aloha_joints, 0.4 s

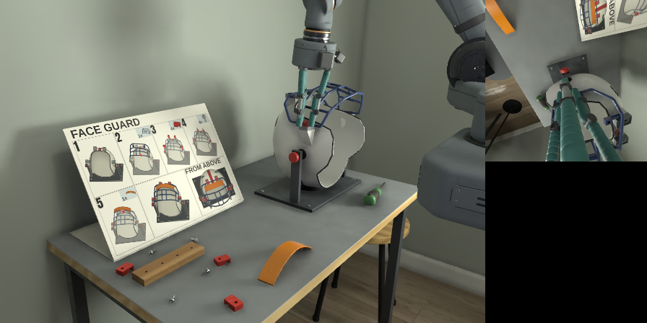R joints 54 -55 23 104 -14 54 -131, 536 -124 245, 11 0 -99, 88 46 10, 24. Torso joints 746. Camera -16 760 472, 62 -72 -31, -76 -65 0
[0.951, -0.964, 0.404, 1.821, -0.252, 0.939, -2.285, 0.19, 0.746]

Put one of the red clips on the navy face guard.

[0.951, -0.965, 0.404, 1.824, -0.254, 0.935, -2.283, 0.15, 0.746]
